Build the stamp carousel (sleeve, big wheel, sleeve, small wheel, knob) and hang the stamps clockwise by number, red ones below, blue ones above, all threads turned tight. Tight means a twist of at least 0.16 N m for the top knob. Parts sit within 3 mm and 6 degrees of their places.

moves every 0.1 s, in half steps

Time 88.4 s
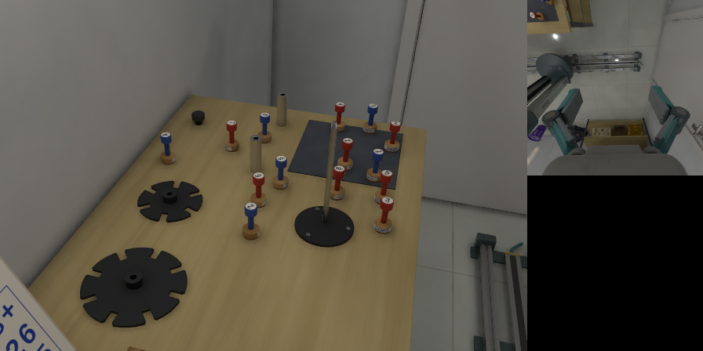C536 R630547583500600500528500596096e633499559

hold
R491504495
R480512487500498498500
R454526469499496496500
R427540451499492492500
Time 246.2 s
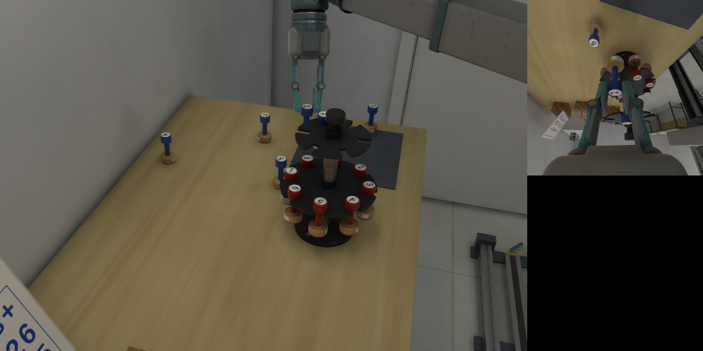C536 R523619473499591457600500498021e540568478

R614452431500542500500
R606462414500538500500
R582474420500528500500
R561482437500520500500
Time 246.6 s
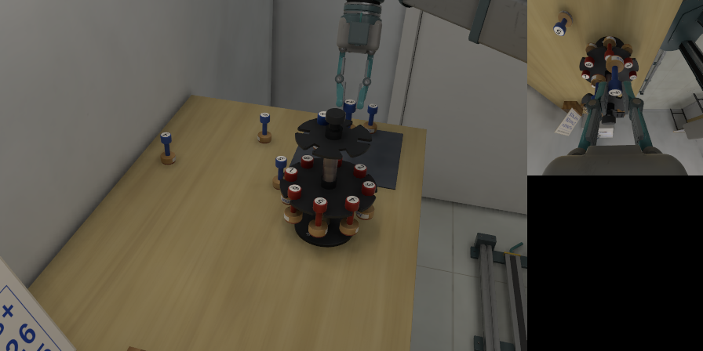C536 R539613463491591459598500478021e561562465

R534492462
R517496481
hold
hold
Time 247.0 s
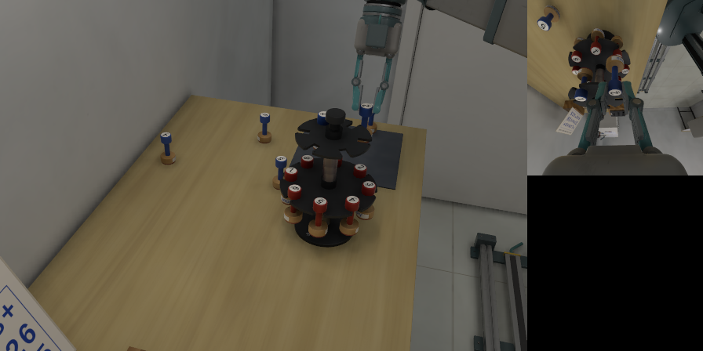C536 R545611456488591459596500472021e567562460

hold
R491500493
R481500485
R472502474
R465502469
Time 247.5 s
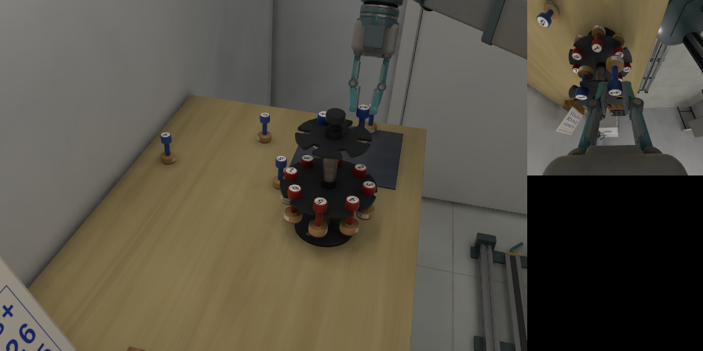C536 R542611455488591459596500472021e565562458

R463504474500502500500
R463504482
R461504496
R459506509
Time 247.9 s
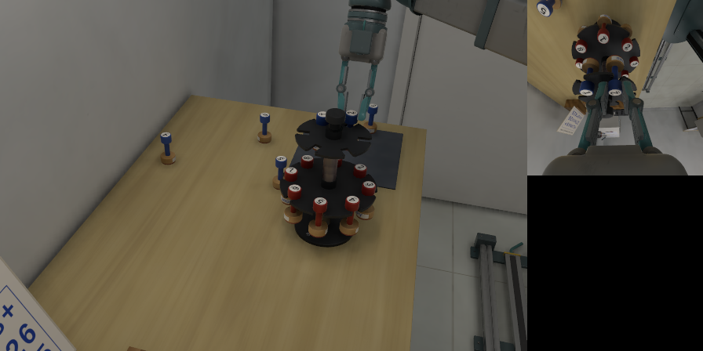C536 R537612451488591460596500471021e560562455

R456506513
R453508512
R454506505
R460506500
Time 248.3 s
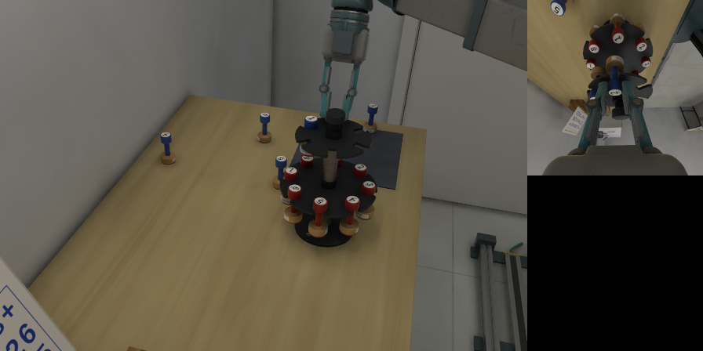C536 R530613453488591460596500471021e553563457

R473502498
R486502498500500500515
hold
hold
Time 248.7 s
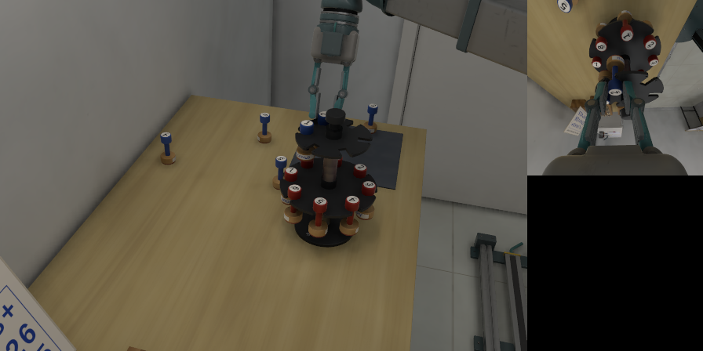C536 R526613453488591460596500471029e550563457

hold
hold
hold
R503488508
R507478517
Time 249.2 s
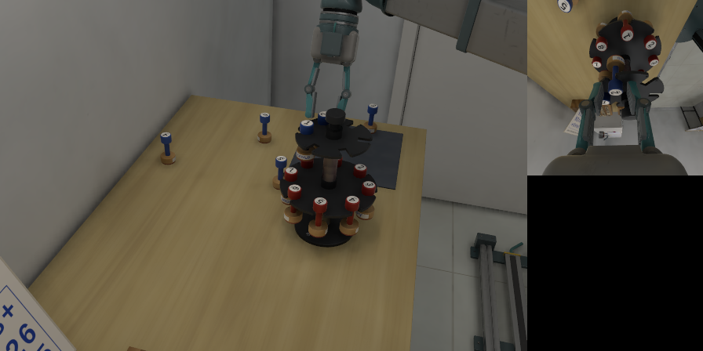C536 R526613453488591460596500471036e550563458

R517478540
R528490560
R542512584
R553532601
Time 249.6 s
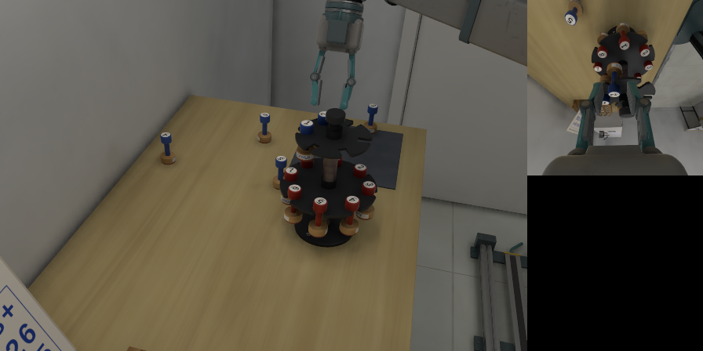C536 R530611461488591460596500471036e553561465

R558544610
R561550616
R562550618
R562552618
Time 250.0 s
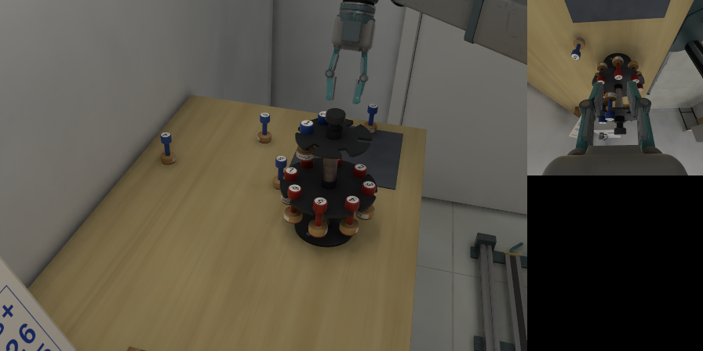C536 R539618478488590459596500471036e560567481

R561552616
R561552616
R561552616
R562554618
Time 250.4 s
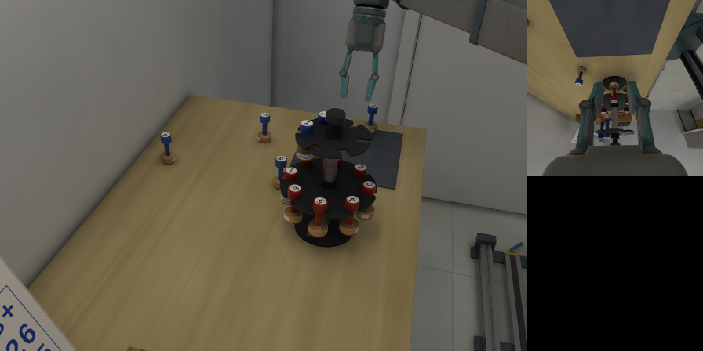C536 R548626496488590459596500471036e567574498

R562552618500498500500
R561552616
R561550612
R558548606
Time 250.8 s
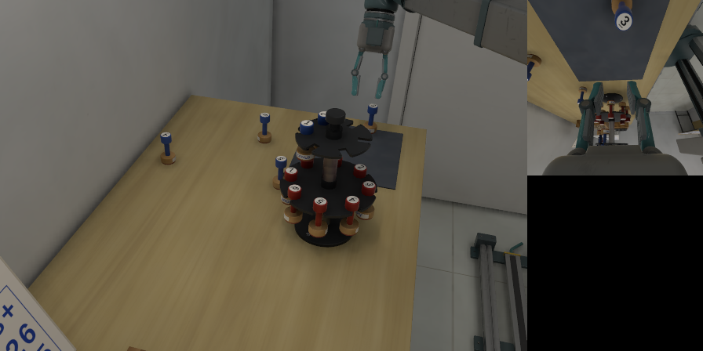C536 R558634515488590459596500472036e575582515

R547540588
R535530565
R521516539
hold
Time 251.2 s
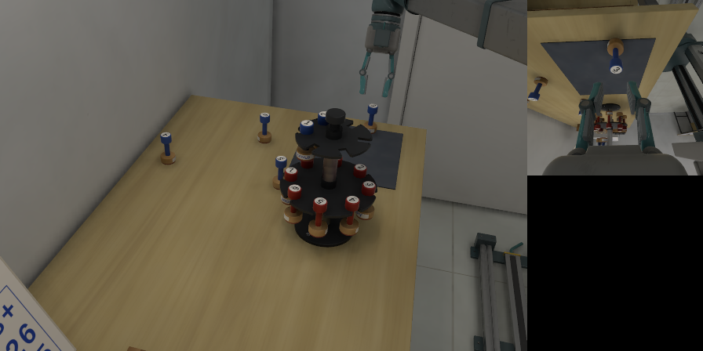C536 R564640526488590459596500472036e580586527

hold
hold
hold
R500518498
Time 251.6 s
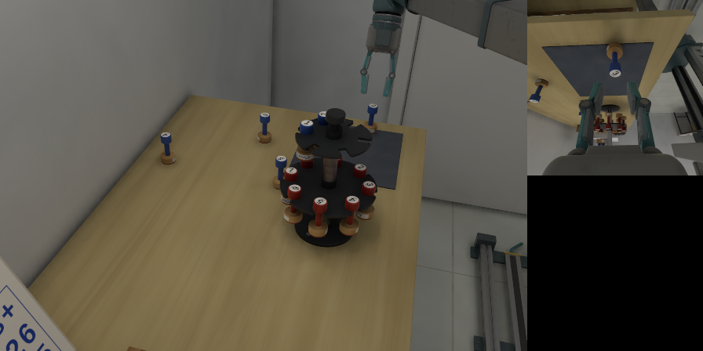C536 R564640527488590459596500472036e580587527

R500536498
R500550498
R500552500
R500540500
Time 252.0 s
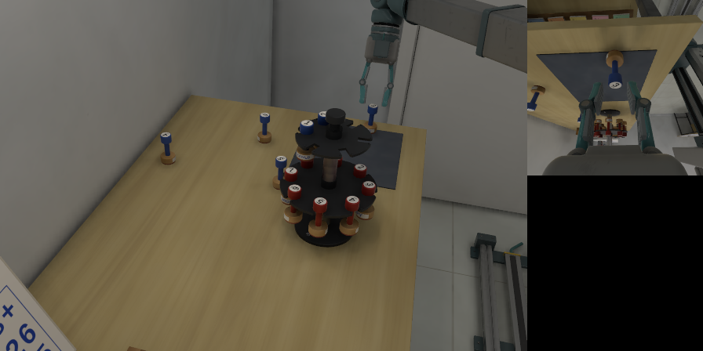C536 R564646527488590459596500472036e580592527

R500526500502500500478
R500514500
R500508500
R500504500500500500500
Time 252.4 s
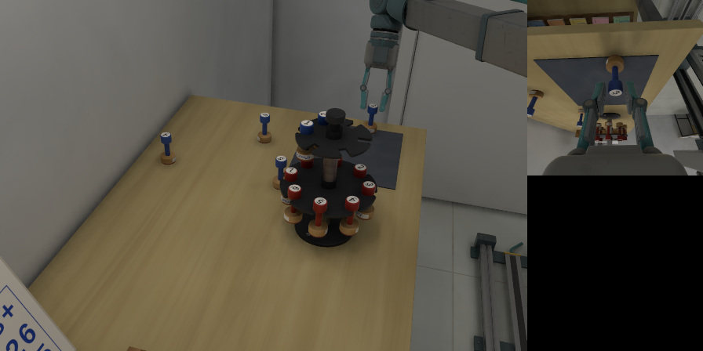C536 R564650527488591460596500472023e580595527

hold
hold
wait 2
R499486496500500500490
R498472490
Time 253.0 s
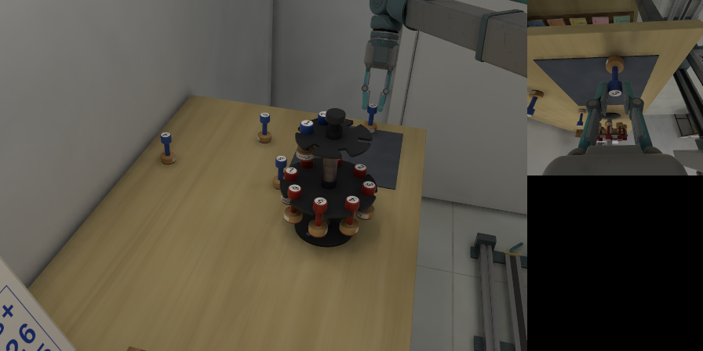C536 R564649527488591460596500472021e580595527

R490454465
R482444436
R473440407
R470438387
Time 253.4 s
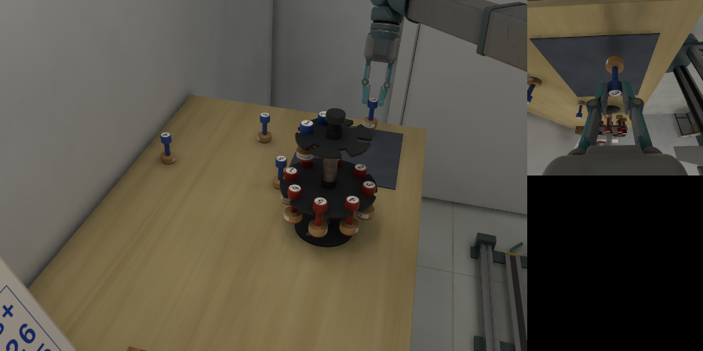C536 R562642519488591460596500472021e579588519

R466440376498502500500
R463438372
R463438372
R465440372
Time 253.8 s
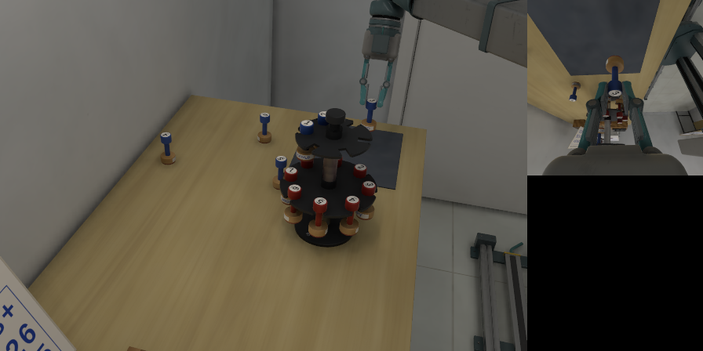C536 R557632500488591460596500471021e575580501

R465440374500502500500
R465440372
R463440372
R465438374
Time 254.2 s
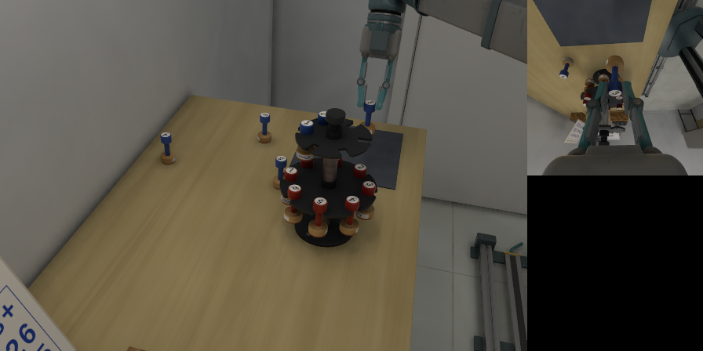C536 R552624483488591460596500471021e571571481

R466440376
R467444382
R472454403
R480466428
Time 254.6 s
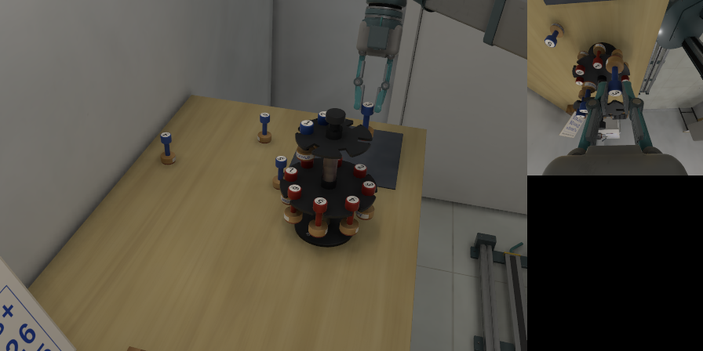C536 R546614462488591460596500470021e568564464

R489480457
hold
hold
hold
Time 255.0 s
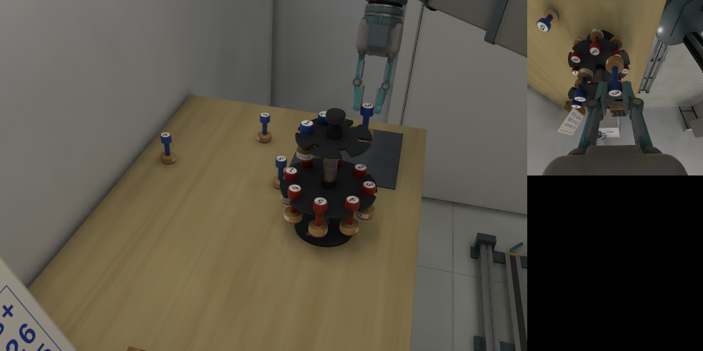C536 R545611456487591460596500470021e567562459

hold
R491500491
R483502482
R472502474
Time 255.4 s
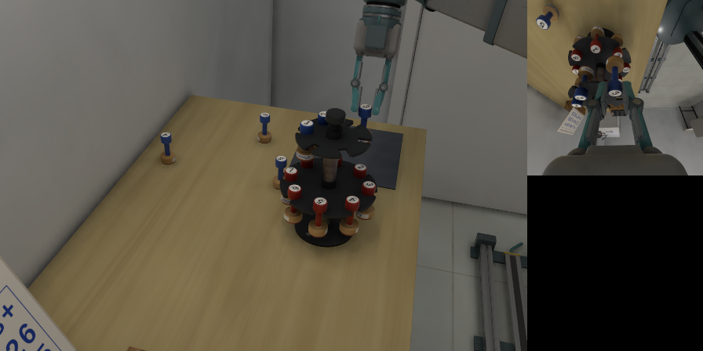C536 R543612455488591460596500470021e566562458

R467504469
R463504474
R463504482
R459504499
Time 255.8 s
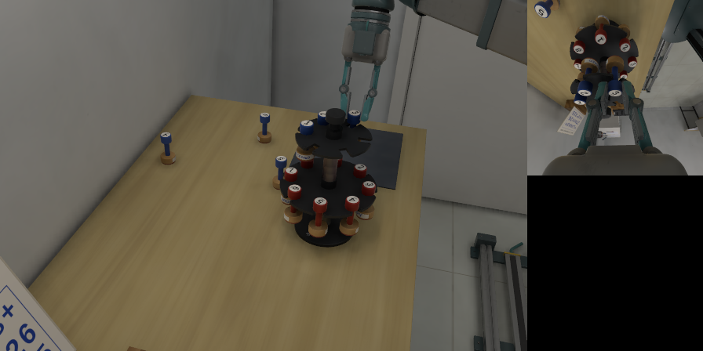C536 R538612451488591460596500471021e562562455

R457506511
R454506516
R454508514500502500500
R455506507
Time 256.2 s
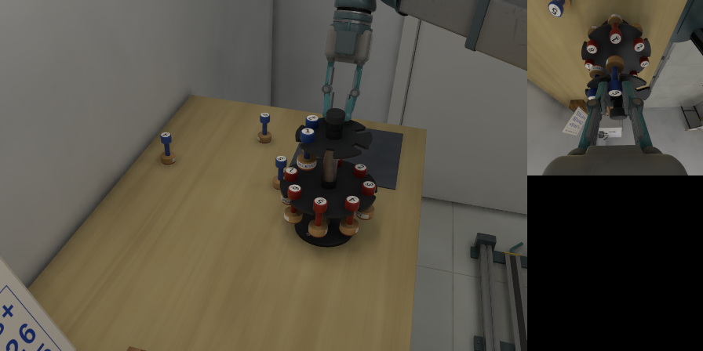C536 R531613453487591460595500470021e555563457

R460506500
R473502498
R486502498500500500515
R494500499
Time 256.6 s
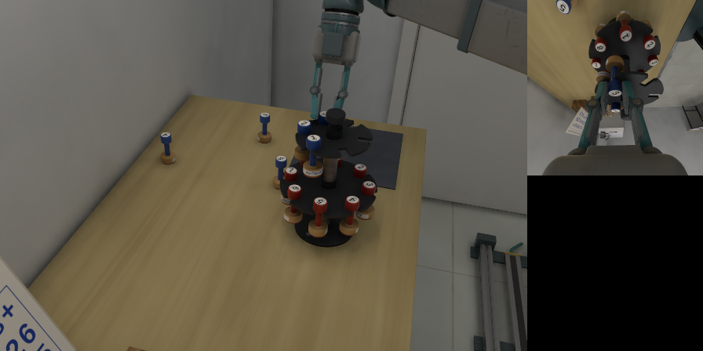C536 R527614453488591460595500470021e551563457

hold
hold
hold
hold
hold
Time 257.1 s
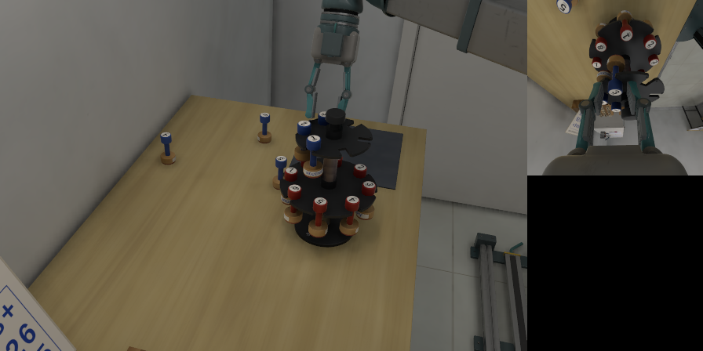C536 R526614453487591460595500470036e551563457

hold
R501486508
R501474520
R491470544500504500500
R474478565500506500500
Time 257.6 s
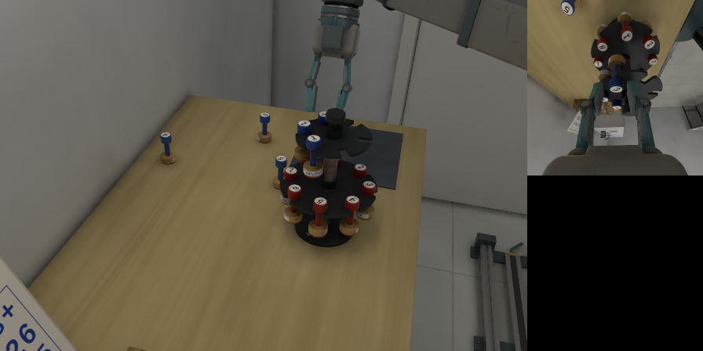C536 R526611455487591460595500470036e550561460

R441502574500508500500
R413524575500510500500
R389542567500510500500
R378552562500510500500
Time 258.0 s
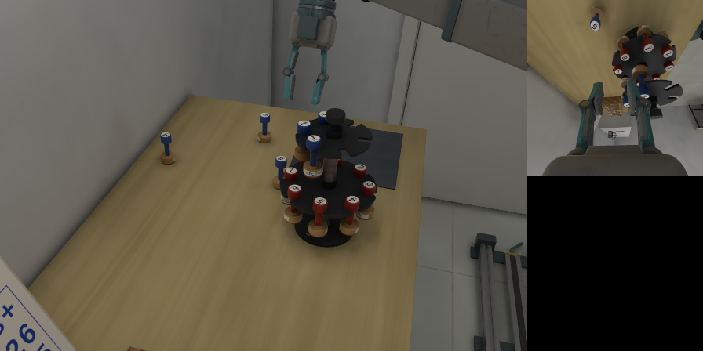C536 R515613466486591460594500465036e540562470

R374556559500510500500
R372556557500510502500
R372556557500512502500
R370556558500512502500
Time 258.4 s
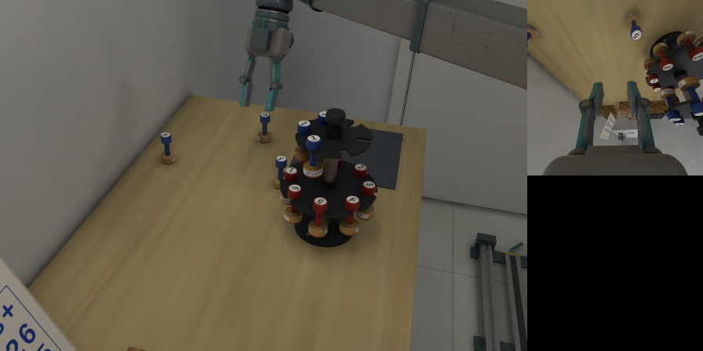C536 R495621475483591461592500460036e523570480

R370556558500512500500
R370558558500510500500
R372558559502510500500
R372556559502512500500
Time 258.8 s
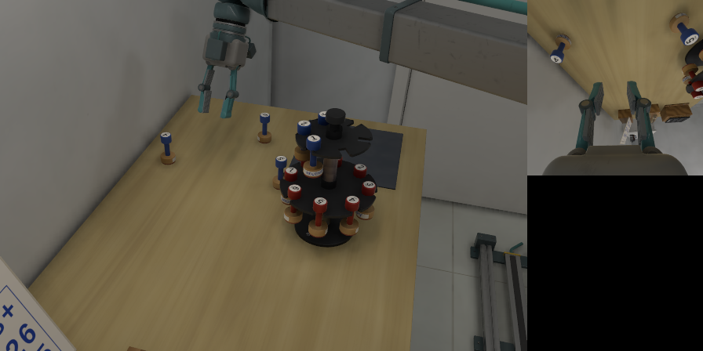C536 R475630484481591462589499455036e504578489

R373556557500512502500
R379552554500510502500
R400544545500508502500
R427532534500506500500
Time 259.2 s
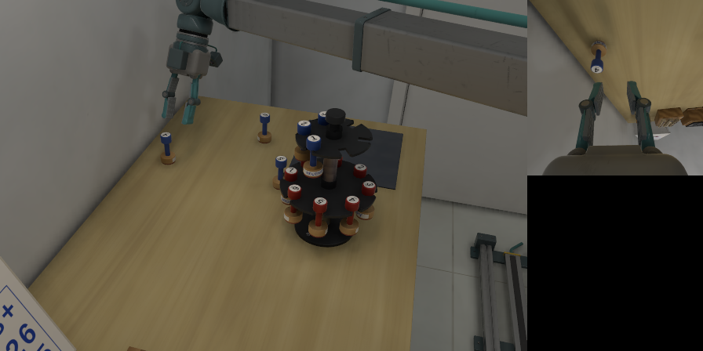C536 R456638493479591463587500450036e487585497

R457520519
hold
hold
R498500500
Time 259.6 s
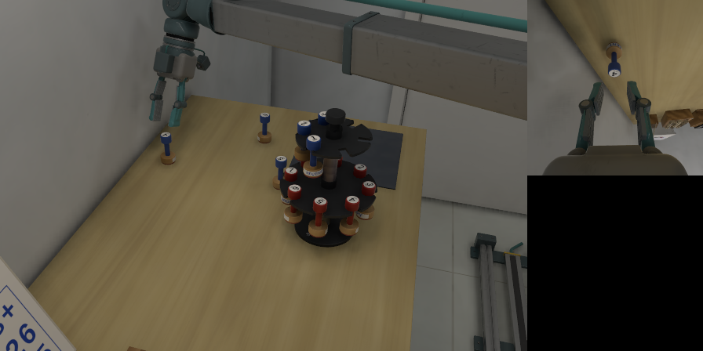C536 R451641495478591463586500448036e482588500

hold
hold
R500518500
R500534500
R498550500
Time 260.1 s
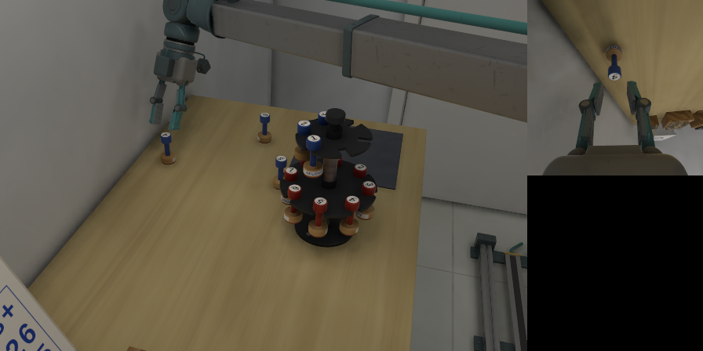C536 R451643495478591463586500449036e482589499

R498550500
R500540500
R500526500500500500478
R500514500
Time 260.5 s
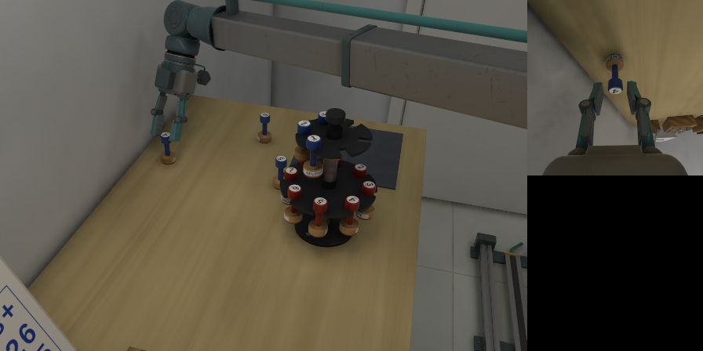C536 R451650495478590463586500448036e482595500

R500508500
hold
hold
hold
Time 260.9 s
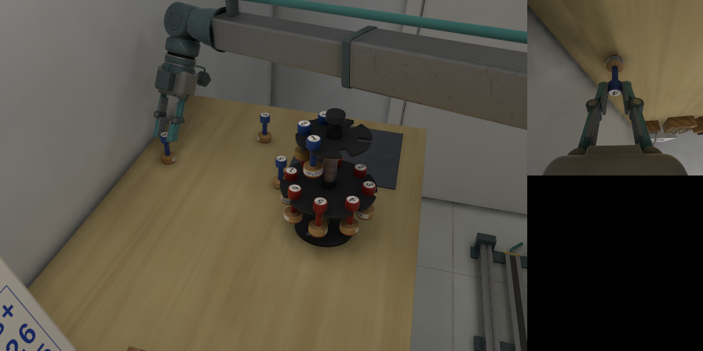C536 R451650495478590463586500448021e482596500

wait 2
R504486499500500500490
R513470496
R540456487500498500500
R573450478500496500500
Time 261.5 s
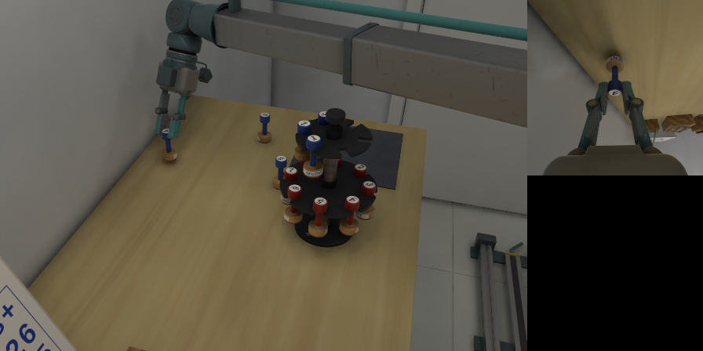C536 R452647495478591463586500449021e483593499

R604450469500492500500
R624452464500492500500
R633452460500490500500
R637452460500490500500
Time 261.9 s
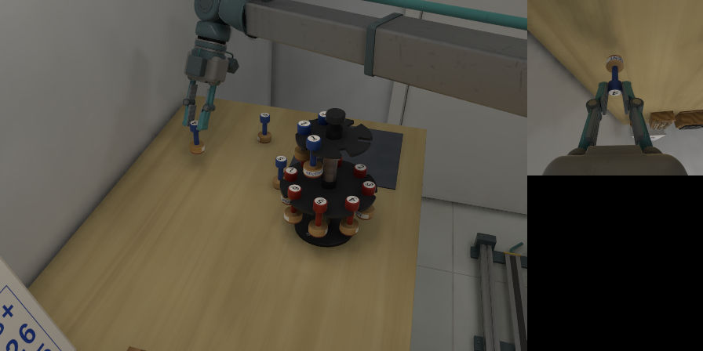C536 R470639490479591463588500452021e500586494

R639452457500490500500
R639452459500490498500
R639452459500492498500
R639450459500492498500
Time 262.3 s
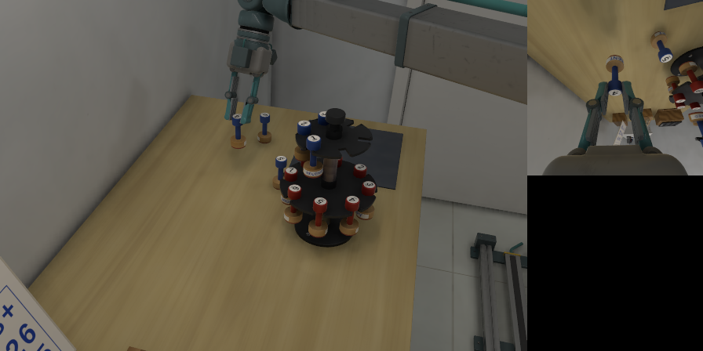C536 R491632483481591462590500457021e519579487

R639452459500490500500
R639452457500490500500
R636452454500490500500
R636452450500490498500
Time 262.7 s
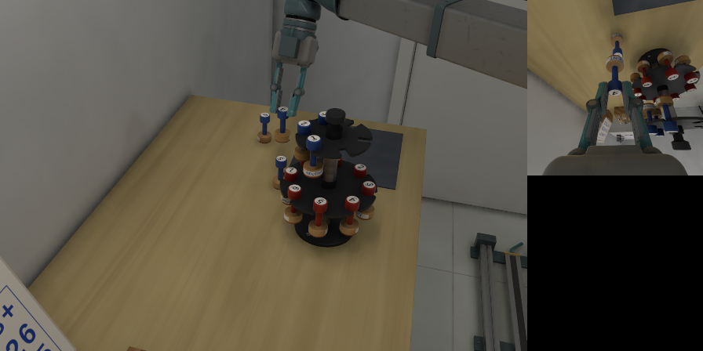C536 R513624477483591461592501461021e539572480

R630452440500490498500
R627452433500490498500
R617452420498490500500
R606456416498492500500
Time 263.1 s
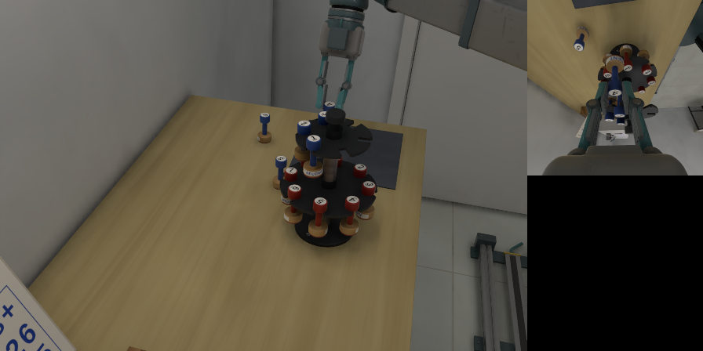C536 R533617467485591461594500466021e557566470

R583464424498492500500
R559472440
R533484464
hold
